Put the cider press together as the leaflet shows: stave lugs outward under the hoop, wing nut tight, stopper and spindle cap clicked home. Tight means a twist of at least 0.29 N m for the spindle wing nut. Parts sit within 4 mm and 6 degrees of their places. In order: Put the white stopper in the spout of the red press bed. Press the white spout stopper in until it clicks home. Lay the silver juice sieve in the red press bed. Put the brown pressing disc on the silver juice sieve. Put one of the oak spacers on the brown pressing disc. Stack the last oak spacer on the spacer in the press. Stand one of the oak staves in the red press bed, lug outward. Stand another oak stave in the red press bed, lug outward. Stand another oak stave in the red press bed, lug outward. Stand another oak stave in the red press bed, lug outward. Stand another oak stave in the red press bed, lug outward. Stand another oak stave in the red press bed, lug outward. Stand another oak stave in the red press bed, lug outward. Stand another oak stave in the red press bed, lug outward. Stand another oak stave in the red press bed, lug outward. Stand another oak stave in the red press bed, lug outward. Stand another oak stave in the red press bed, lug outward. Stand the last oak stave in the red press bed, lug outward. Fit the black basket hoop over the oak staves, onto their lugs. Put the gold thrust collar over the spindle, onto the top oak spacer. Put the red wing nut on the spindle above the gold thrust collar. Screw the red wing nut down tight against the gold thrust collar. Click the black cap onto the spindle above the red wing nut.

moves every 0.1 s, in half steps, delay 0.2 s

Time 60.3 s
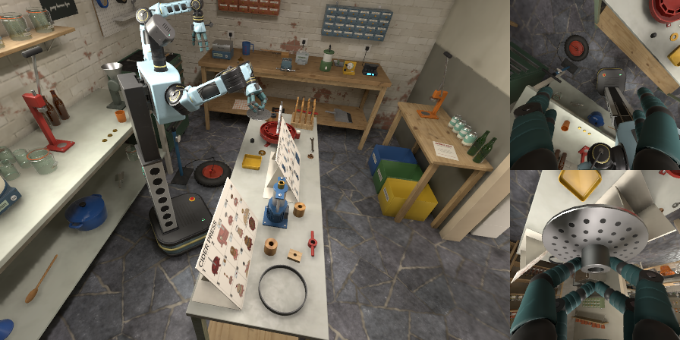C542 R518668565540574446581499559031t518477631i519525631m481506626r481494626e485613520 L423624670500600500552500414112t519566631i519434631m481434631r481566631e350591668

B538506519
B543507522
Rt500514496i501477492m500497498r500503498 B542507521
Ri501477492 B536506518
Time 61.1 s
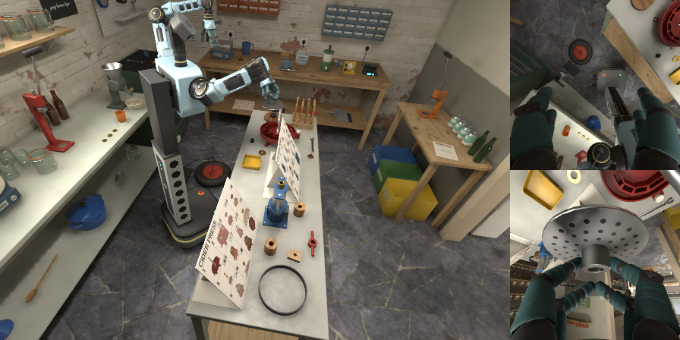C542 R538669597544574450575500566031t519478631i519525631m481507626r481494626e507613547 L435625694500600500559500420112t519566631i519434631m481434631r481566631e360591682

B527501513
B537502518
B542503521
B542504521
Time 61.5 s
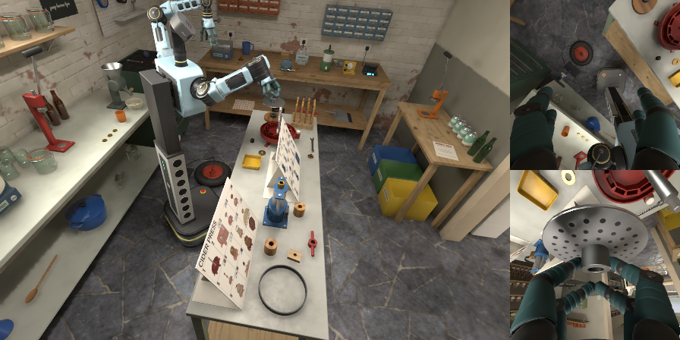C542 R541668603546574452573499568031t519477631i519525631m481506626r481494626e513613554 L435624696500600501562500421112t519566631i519434631m481434631r481566631e363591685

B537503518
L482494488 B527502513
B514501507
hold
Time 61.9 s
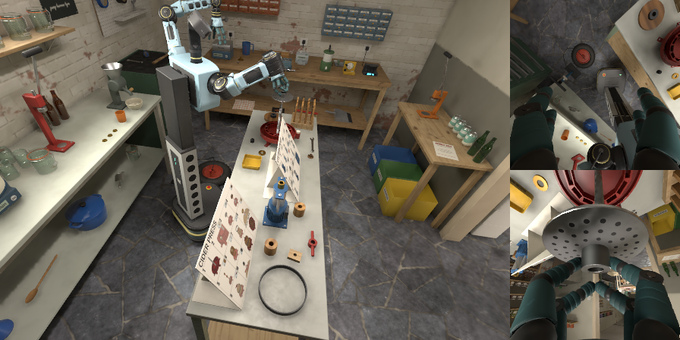C542 R556669626548574454569500572031t519477631i519525631m481506626r481494626e528613573 L444625713500600499566500425112t519566631i519434631m481434631r481566631e370591695

hold
hold
hold
hold
